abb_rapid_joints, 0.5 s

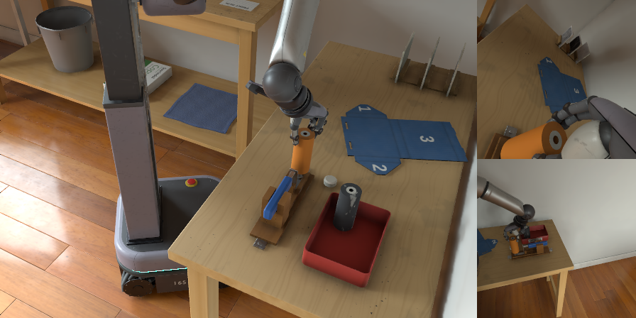R joints 119 21 -65 107 -91 82 27, 302 -448 133, 0 0 -100, 87 50 0, 33, tips 12 14 104, 20 59 105, 5 60 105, -9 36 47. Torso joints 805. Base. Camera 37 -1233 773, 12 74 -66, 99 -13 3
MoveAbsJ [119.3,21.3,-64.8,107.2,-90.6,82.0,26.9], vmax, fine, tool0;
g_MoveTo 32.8;
Set_thumb [12.4,14.3,104.3];
Set_index [20.4,59.1,105.3];
Set_middle [5.1,60.5,105.0];
Set_ring [-8.6,35.6,46.7];
Set_torso [804.7];
Set_base [0.0,0.0,0.0];

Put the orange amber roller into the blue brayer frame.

MoveAbsJ [116.7,23.5,-61.4,106.0,-88.4,79.9,25.0], vmax, fine, tool0;
g_MoveTo 18.0;
Set_thumb [14.6,35.4,99.3];
Set_index [18.9,48.7,102.8];
Set_middle [4.9,48.8,101.1];
Set_ring [-8.6,35.3,47.4];
